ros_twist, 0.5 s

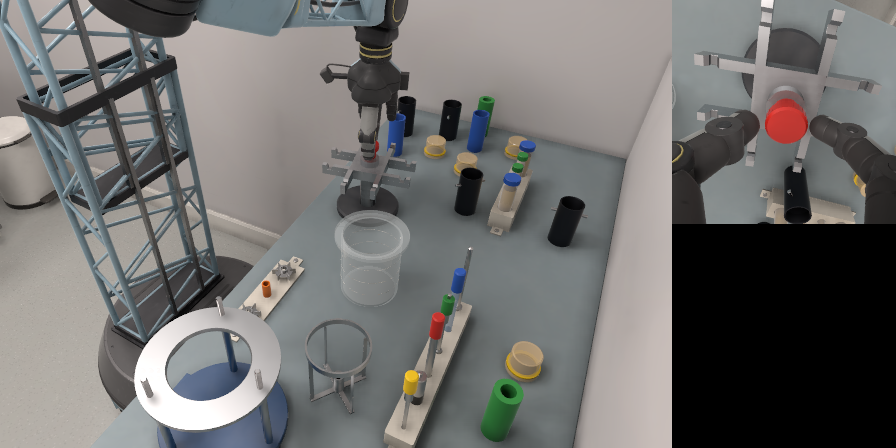R 500 158 178, 0 0 -100, -34 94 0, 42, tips 0 -33 176, 30 107 171, 0 32 178, -30 110 168. Base. Camera 917 -676 746, -39 65 -65, 86 51 0

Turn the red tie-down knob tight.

twist: {linear: {x: -0.001, y: -0.001, z: 0.001}, angular: {x: 0.00, y: -0.01, z: 1.70}}
gripper: {position: 0.045}
thumb: {thumb_x: 0.000, thumb_y: 0.000, thumb_z: 0.000}
index: {index_x: 0.000, index_y: 0.020, index_z: -0.016}
middle: {middle_x: 0.000, middle_y: -0.002, middle_z: 0.000}
ring: {ring_x: 0.000, ring_y: 0.014, ring_z: -0.011}
cmd_vel: {linear: {x: 0.000, y: 0.000}, angular: {z: 0.000}}
